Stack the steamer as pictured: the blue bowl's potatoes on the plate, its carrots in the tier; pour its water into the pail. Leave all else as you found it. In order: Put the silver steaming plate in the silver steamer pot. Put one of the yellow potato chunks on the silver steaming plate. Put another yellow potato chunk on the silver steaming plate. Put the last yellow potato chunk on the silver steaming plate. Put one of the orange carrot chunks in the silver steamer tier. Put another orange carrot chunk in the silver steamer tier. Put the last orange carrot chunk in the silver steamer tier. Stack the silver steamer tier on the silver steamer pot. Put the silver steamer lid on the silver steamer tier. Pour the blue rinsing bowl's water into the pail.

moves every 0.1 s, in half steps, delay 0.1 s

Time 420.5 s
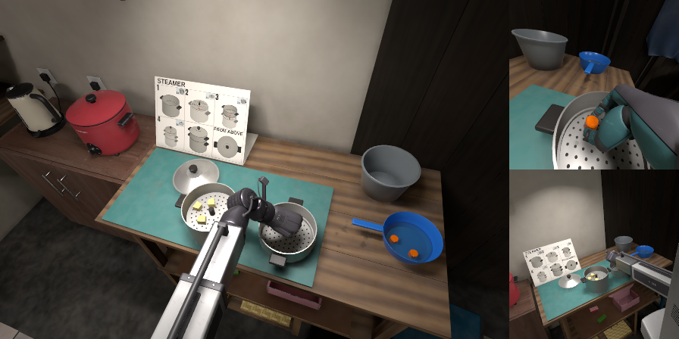C550 R521710365522591535589497454003t515531622i515565623m507532570r492529564l483531557e477664334

R501516498i500501500r500500501l500500501
Rt501500500i500501500r499500500
R503500500t500500499i500501500r500500499
Rt500497500i500503500
Rt500491499i500508500m500500504r500500503l500500503
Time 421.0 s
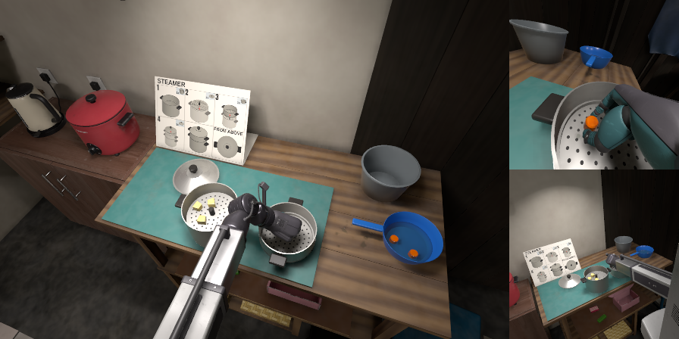C550 R521715365521591535589497454006t515528623i515567623m507532570r492529565l483531557e477668334

Rt500492500i500509500m500501507r500499505l500500504
R503500500t501495500i500505500m499502512r499502509l500500509
Rr499502507l500500505
Ri500499500m499502506r499501503l500500506
R503500500m500502504r500501503l500500504
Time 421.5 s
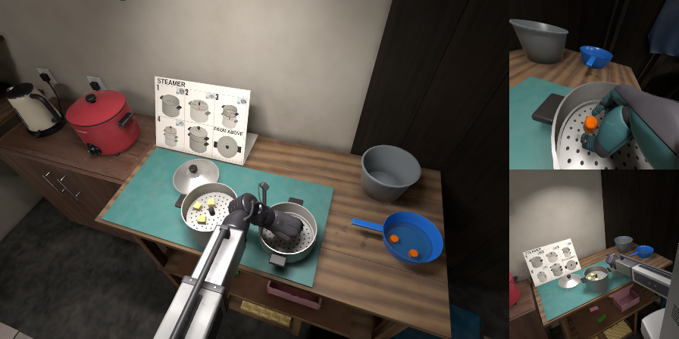C550 R521715365521591535589497454018t515521622i515574623m507534580r492530573l483531564e477668334

Rm500501503r500501503l500500504
Rm500501503r500501503
Rm500501503l500501502
Rl500501502
hold
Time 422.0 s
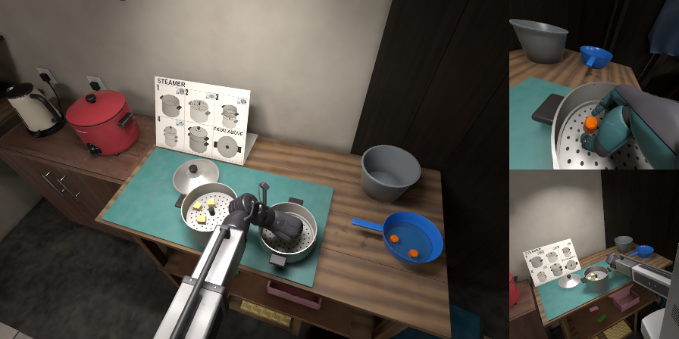C550 R521715365521591535589497454019t515521622i515574623m506536585r492531577l482531569e477668334

Rl500501502
hold
hold
hold
hold
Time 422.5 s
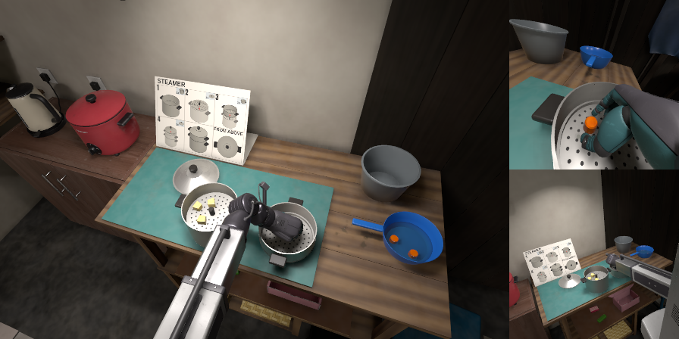C550 R521715365521591535589497454019t515521622i515574623m506536586r492531578l482532570e477668334

hold
hold
R504472498500498500500
R510440497498494499500
R527420492499488492500
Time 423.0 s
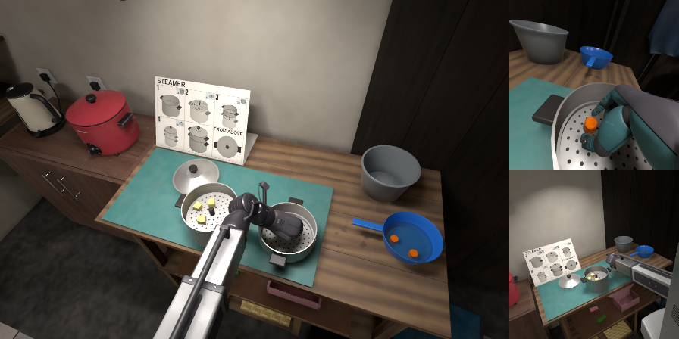C550 R521713365521591535589497454019t515521622i515574623m506536586r492531578l482532570e477666334

R548416485502480484500
R571428476505476476500
R586446472507476473500
R597462470505476472500
R604474468501476471500
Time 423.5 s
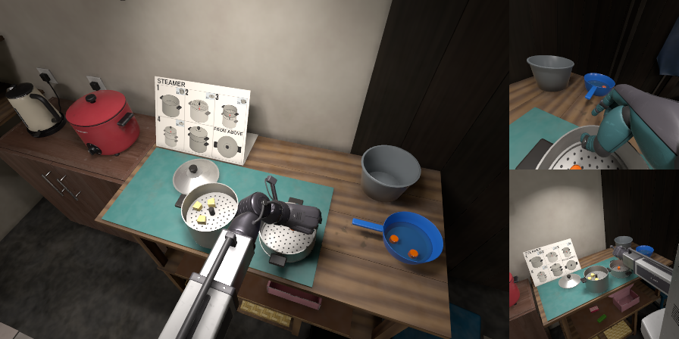C550 R536693361528587541594484471019t515521622i515574623m506536586r492531578l482532570e485654322

R606484467494478474500
R606490467486480478500
R607494470479480485500
R604498473471482492500
R598500476468486497500
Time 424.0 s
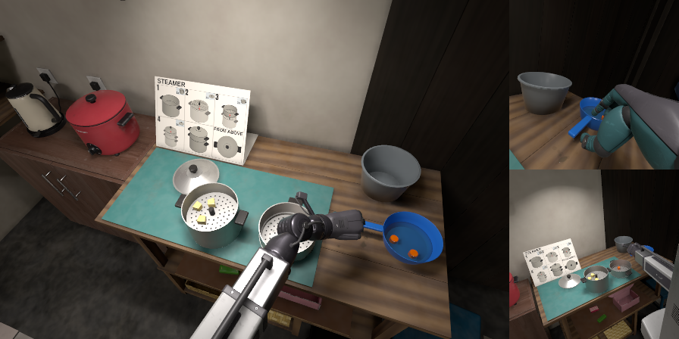C550 R564689353536584540593463493019t515521622i515574623m506536586r492531578l482532570e506656311

R587504478464486502500
R577506481465488505500
R573506483465488507500
R569508485464488509500
R566510486466488510500
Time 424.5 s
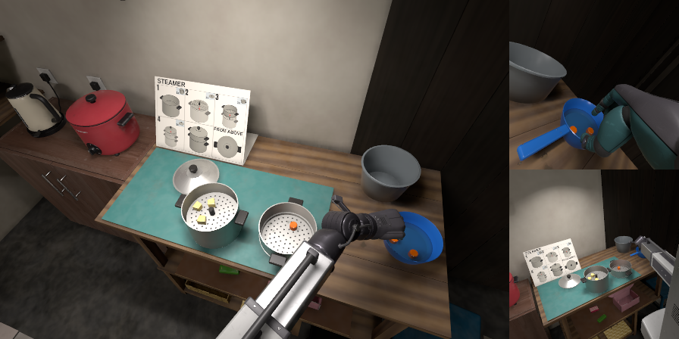C550 R586690346530594516593467517019t515521622i515574623m506536586r492531578l482532570e529651312

R564512486468488511500
R565516487466486510500
R566522486467486509500
R564528486471486509500
R548532487478488507500
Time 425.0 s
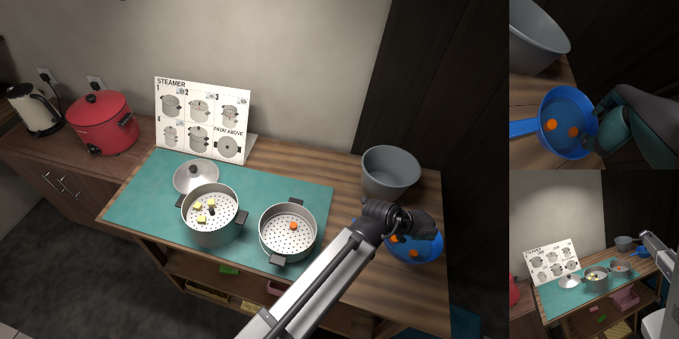C550 R604694341521597488592485537019t515521622i515574623m506536586r492531578l482532570e551648317

R530530492485490504500
R514518498
hold
R500500500
hold
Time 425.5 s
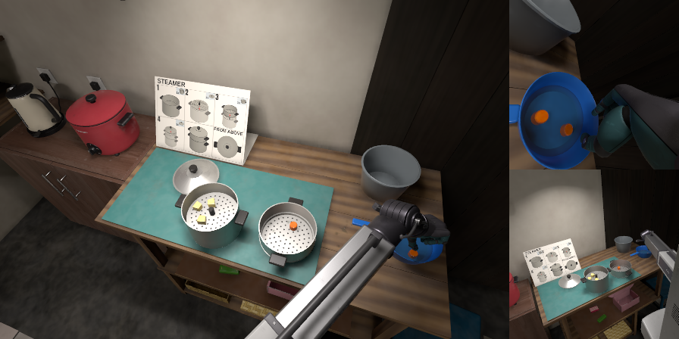C550 R611700339518596478589493545019t515521622i515574623m506536586r492531578l482532570e560652319

hold
hold
R498524499
R498548499
R498564499
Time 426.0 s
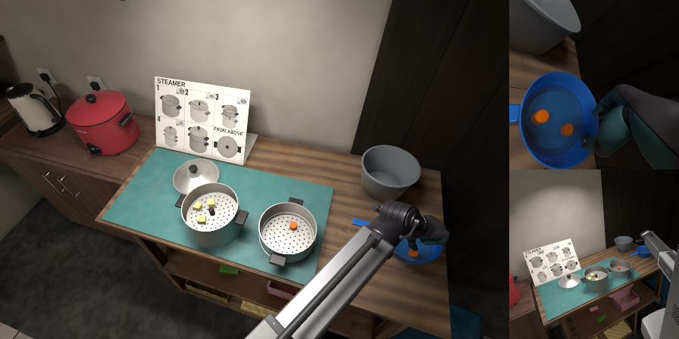C550 R611702339518596478589493544019t515521622i515574623m506536586r492531578l482532570e559653319

R500564500t500502500i500493500
R500558500t499506500i500489499
R500542500t499509500
R500522500t500511500
R500508500t500505500i500499500
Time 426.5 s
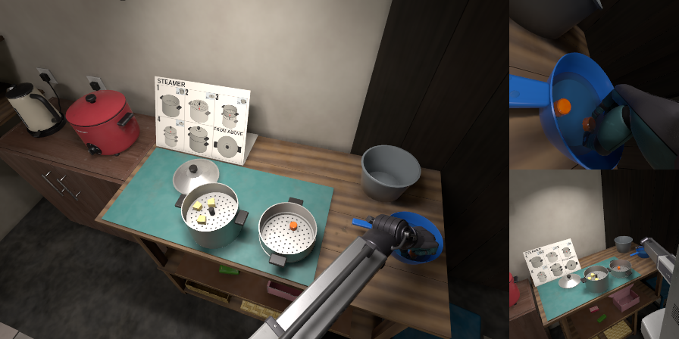C550 R610717339518596478589493544010t515525622i515565623m506536586r492531578l482532570e559667319

Rt501506498i501492499m500499499r500500498l500500499
Rt502512496i502485497m500498496r500499496l501499497
Rt502515494i503481495l502499496
Rm500498496r500499496l502500496
R500496500t502516494m500498496r500499496l502500496
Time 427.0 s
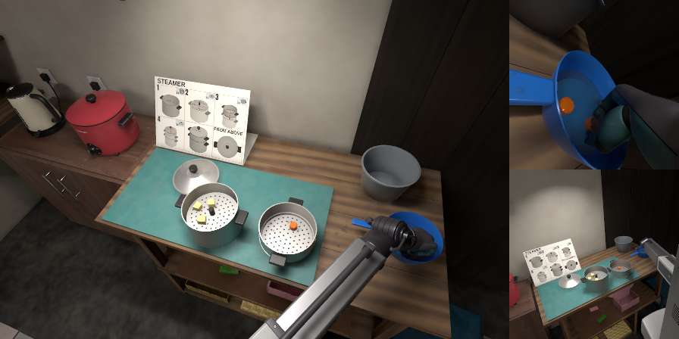C550 R610718339518596478589493544005t514528622i516562622m506535584r492531576l482531568e559667319

R500474500t502516495m500498496r500499496l501499496
R498448499501500498500m500499496r500499496l501499496
R486426500511500495500m500499496r500499496l501499496
R468418500522500493500m500499496r500499496l501500497
R454426499530500489500m500499496r500499496l500500497
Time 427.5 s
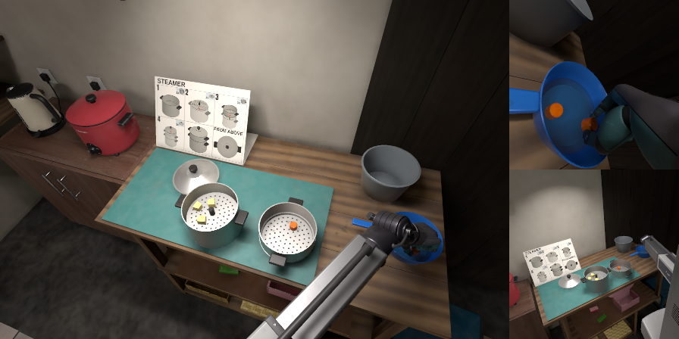C550 R609708339520596482589490544004t514527622i516562622m507533578r492529571l484530561e557659317

R446446501532500489500m500499496r500499496
R442462503534500490500
R439470503534498490500m500500497r500500496l500501499
R436476504535498488500
R431480505535500488500
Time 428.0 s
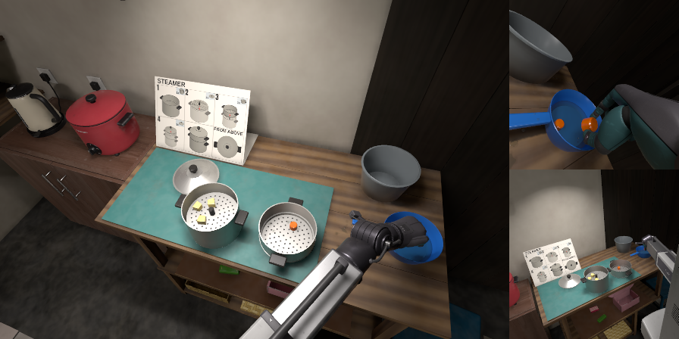C550 R594694341529595510587469538004t514527622i516562622m507531573r492528566l483530558e539653305

R421484505534500490500m500501498r500501497
R412486507533498491500
R405490509526500494500
R400494513515500496500
R398498513502500501500
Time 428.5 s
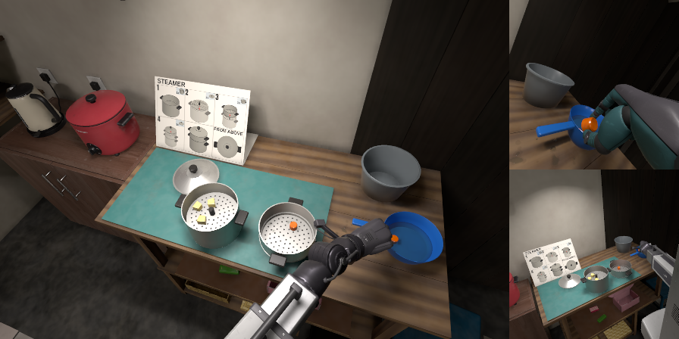C550 R572688343538584538583451526004t514527622i516562622m507533570r492529564l483531557e515658296

R399500515490502507500
R405504516478502511500
R412510517471502514500
R422512516467502516500
R431514515464502516500
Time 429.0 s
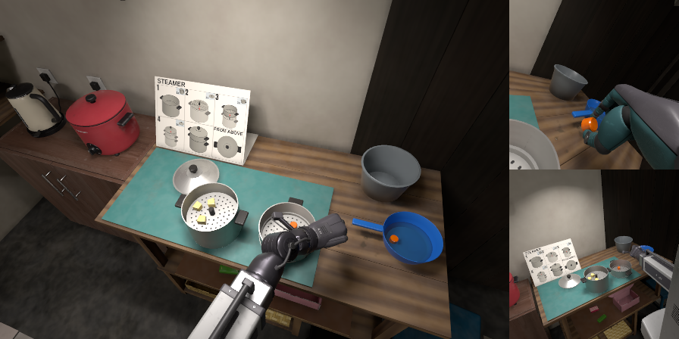C550 R545689346534590528586458530004t514527622i516562622m507533570r492529564l483531557e493654300

R438516515464502516500
R441520515464502516500
R442526516464502516500
R442532516465502515500
R445550512465502515500
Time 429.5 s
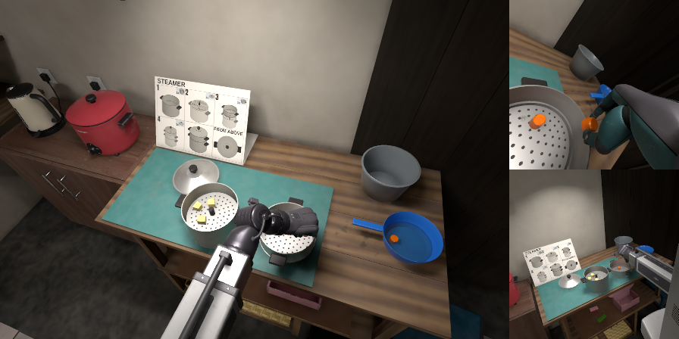C550 R527694349522597497591481537004t514527622i516562622m507533570r492529564l483531557e482649314

R450566511468502514500
R470574508480500511500
R489572505491500506500t502513496i502488497r500500499
R500554500t501504499i501496499r500500499l501500500
R503532500t500499500i500501500r499500500l500500499
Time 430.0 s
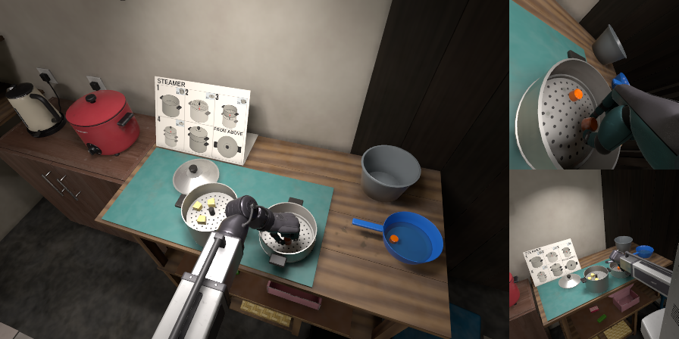C550 R516711351514596476592497539004t514527622i516562622m507533570r492529564l483531557e477660325

R503514500r499500500l499500500
Rt500499500r499500500l500500501
Rt500499500i500501500r501500500l500500501
Rt500497500i499503501r501500500
Rt500494500i499509501m500500504r500500503l500500502
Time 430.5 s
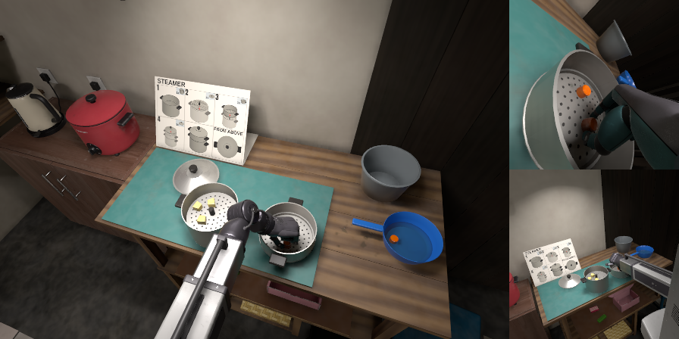C550 R516715350513596475592497539008t514525622i516563622m507533570r492529564l482531556e477663326

Ri499510501m500501505r499501506l501499506
Rt501497500i500507500m500502511l500500510
Rt501500500m500501506l500500506
Rm500501504r500500506l500502508
Rm500501503r500500505
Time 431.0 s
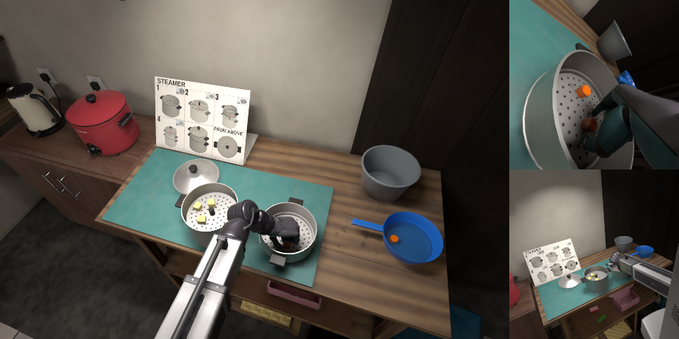C550 R516715351513596475592497539018t515520622i515573623m507534579r492530571l482530564e477663326

Rt500501500r500500505l500502506
Rm500501503r499501503l500501502
Rm500501503l500501502
Rm499501503
Rm499501503l501500501
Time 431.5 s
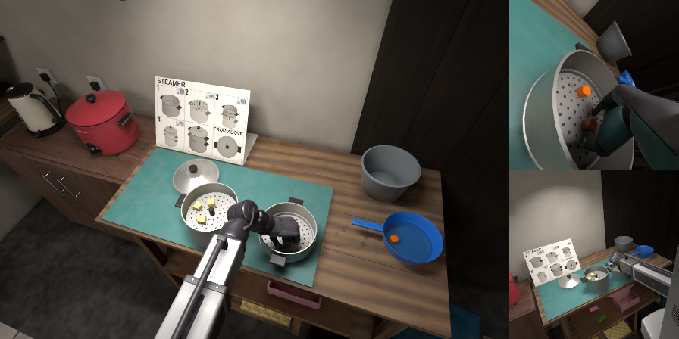C550 R516715351513596475592497539018t515521622i515574623m507535583r491531577l481532570e477663326

hold
Rm500501502
hold
Rm500500501
hold
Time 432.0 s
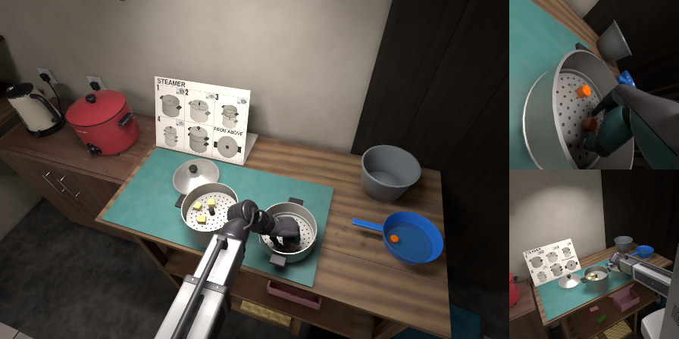C550 R516715351513596475592497539019t515521622i515574623m506536586r491531578l482532570e477663326

R503496500
R503474500
R506448499
R521426498507498505500
R542418496513496509500
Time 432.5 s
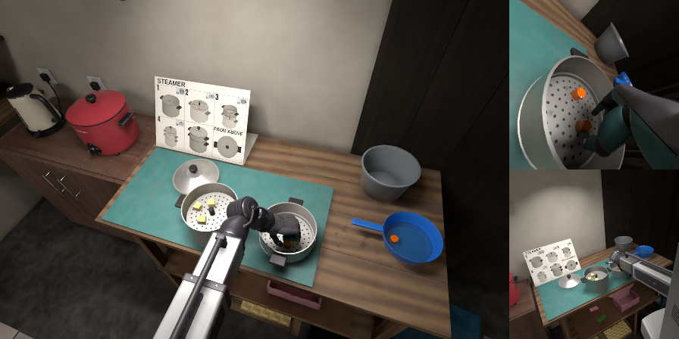C550 R516710351513596476592497539018t515521622i515574623m506536587r491531578l482532570e477658325

R573434493520494514500
R600462490523492516500
R610482490525492517500
R613490489525492517500
R616498489525492517500
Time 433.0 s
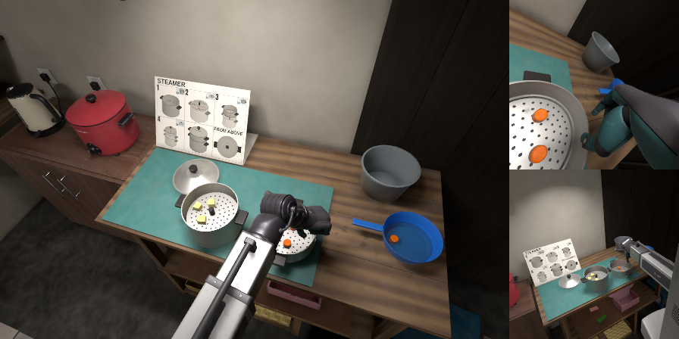C550 R536695350501600493590502544018t515521622i515574623m506536587r491531578l482532570e499645316

R615504490525494517500
R615508490526494518500
R617512490527492517500
R615514490527492517500
R612516491526494518500
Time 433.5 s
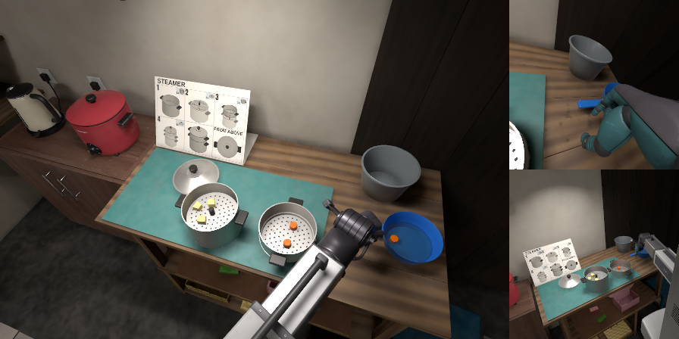C550 R566696348484597516586506551018t515521622i515574623m506536587r491531578l482532570e534646306

R612518491525494517500
R607520490523494516500
R581516493519494511500
R557512496514496508500
R528508498
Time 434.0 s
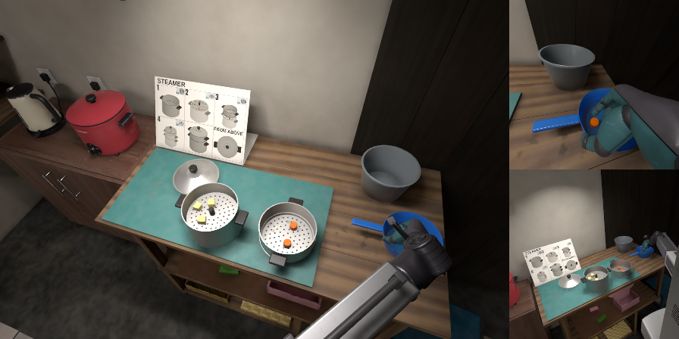C550 R593699346468588534581507558018t515521622i515574623m506536587r491531578l482532570e567653297

R510504500502500501500
hold
hold
hold
hold
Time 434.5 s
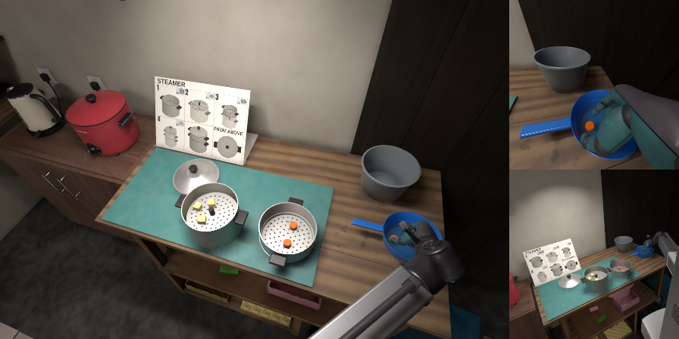C550 R597700346466587537581507559018t515521622i515574623m506536587r491531578l482532570e572655296

R499500502
hold
R499500502
hold
hold
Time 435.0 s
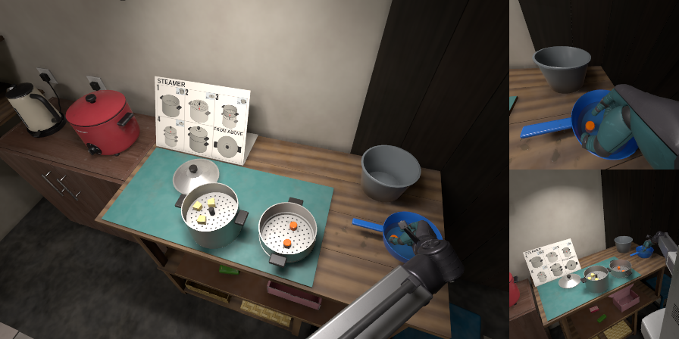C550 R596700346466587537581507559018t515521622i515574623m506536587r491531578l482532570e572655296

hold
R514518515502494501500
R528538527500490503500
R524560525499490502500
R512572514500492500500t500502500
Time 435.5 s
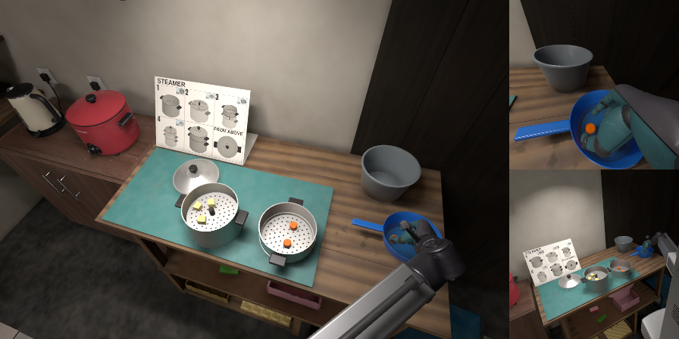C550 R599704349464586536578507562018t515521622i515574623m506536587r491531578l482532570e576659299

R505564506t500506500i500496500
R503546500500498500500t500509500i500493500
R500524497t500511500i500490500
Rt500505500i501490499
Rt500501500i500498500
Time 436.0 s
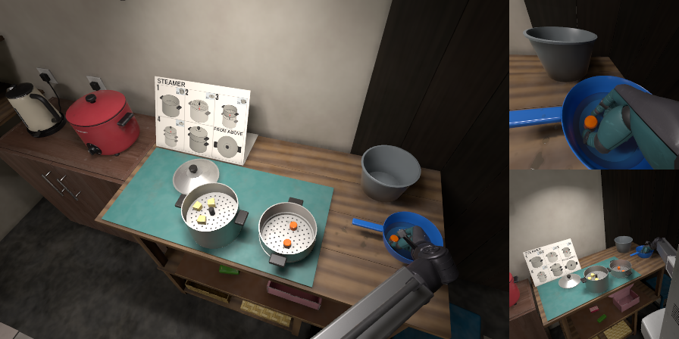C550 R601718351462586534575507565008t515529622i515568623m506536587r491531578l482532570e580671301

Rt500506498i500494499m500500499r500500499l501500500
Rt501513496i501489498m500498496r500499496l501499497
Rt501517494i502484496l502499496
R502496501t502516494m501498496r500499496
R502474501t502516494i503484496m501498496r500499496l502500496
